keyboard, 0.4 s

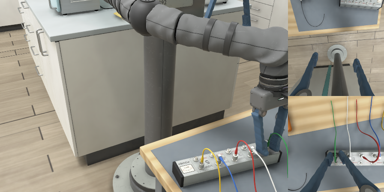R 307 490 560, 7 99 -15, -90 0 -43, 20. L 251 284 883, 0 100 0, -98 0 -21, 124. Camera 546, 0 52 86, 100 1 0

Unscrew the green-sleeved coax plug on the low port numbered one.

R> a1 e21 x20
